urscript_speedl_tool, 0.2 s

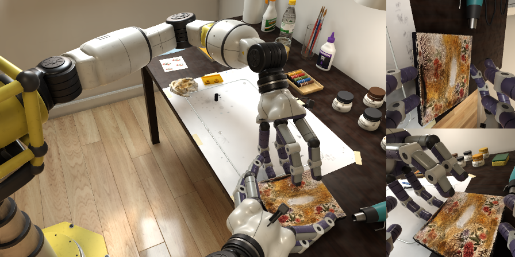R 240 712 505, 57 29 77, 73 26 -63, 198, tips 29 -112 235, 29 112 235, -29 108 235, -29 -111 234. L 272 713 586, 20 71 -68, 20 -71 -68, 122, tips 29 74 235, 29 -74 235, -29 -73 234, -29 74 235. Camera 1551, -1 68 74, 100 1 0

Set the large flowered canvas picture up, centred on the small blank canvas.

speedl(in_tool([0.007, 0.043, -0.034, -0.03, 0.00, -0.01]), a=5) # right
rq_move(5) # right
set_thumb([0.000, 0.000, 0.000]) # right
set_index([0.000, 0.000, 0.000]) # right
set_middle([0.000, 0.005, 0.001]) # right
set_ring([0.000, 0.000, 0.000]) # right
speedl(in_tool([-0.002, -0.038, -0.048, 0.00, 0.00, 0.00]), a=5) # left
rq_move(100) # left
set_thumb([0.000, 0.000, 0.000]) # left
set_index([0.000, -0.012, -0.001]) # left
set_middle([0.000, -0.008, 0.004]) # left
set_ring([0.000, 0.000, 0.000]) # left
